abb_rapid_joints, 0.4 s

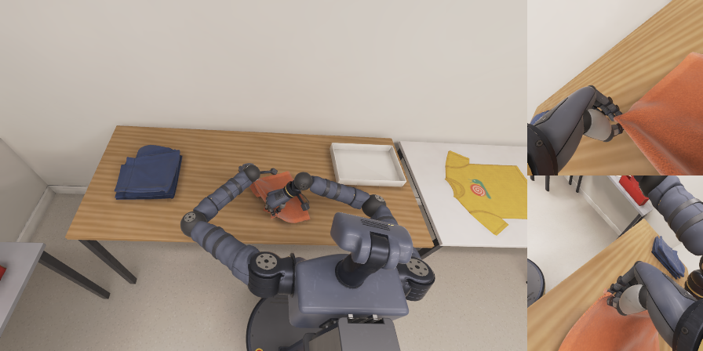R joints 71 3 -75 90 84 -69 -23, 409 170 93, 0 0 -100, -23 97 0, 1, tips 14 34 125, 22 50 126, 1 50 126, -13 47 122, -27 49 109. L joints 65 53 -70 100 44 -71 58, 611 281 59, 2 1 -100, -99 -16 -2, 9, tips 15 -31 125, 21 -55 126, 4 -56 126, -12 -57 122, -28 -65 110. Torso joints 626. Base. Camera -177 284 1152, 60 -5 -80, 1 -100 7
T_ROB_R: MoveAbsJ [71.0,3.4,-74.8,89.7,84.4,-68.7,-22.8], vmax, fine, tool0;
T_ROB_R: g_MoveTo 1.2;
T_ROB_R: Set_thumb [13.6,34.1,124.9];
T_ROB_R: Set_index [21.6,50.1,125.6];
T_ROB_R: Set_middle [1.4,50.4,126.4];
T_ROB_R: Set_ring [-12.6,46.9,121.9];
T_ROB_R: Set_little [-27.4,49.0,108.9];
T_ROB_L: MoveAbsJ [65.1,53.4,-69.6,100.4,43.9,-70.7,58.2], vmax, fine, tool0;
T_ROB_L: g_MoveTo 9.2;
T_ROB_L: Set_thumb [15.0,-31.4,124.6];
T_ROB_L: Set_index [21.5,-55.0,125.5];
T_ROB_L: Set_middle [4.2,-56.2,125.9];
T_ROB_L: Set_ring [-12.2,-57.1,121.6];
T_ROB_L: Set_little [-27.7,-64.7,109.6];
Set_torso [625.8];
Set_base [0.0,0.0,0.0];

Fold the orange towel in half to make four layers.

T_ROB_R: g_MoveTo 0.0;
T_ROB_R: Set_thumb [20.3,76.0,103.0];
T_ROB_R: Set_index [17.9,26.2,113.5];
T_ROB_R: Set_middle [4.9,38.8,119.6];
T_ROB_R: Set_ring [-12.5,47.5,121.8];
T_ROB_R: Set_little [-27.1,49.3,108.7];
T_ROB_L: MoveAbsJ [65.2,53.1,-69.5,99.3,44.0,-70.3,57.6], vmax, fine, tool0;
T_ROB_L: g_MoveTo 0.0;
T_ROB_L: Set_thumb [15.1,-38.9,124.8];
T_ROB_L: Set_index [21.1,-47.2,124.9];
T_ROB_L: Set_middle [3.9,-48.0,125.6];
T_ROB_L: Set_ring [-12.2,-48.5,121.7];
T_ROB_L: Set_little [-27.8,-54.4,109.6];
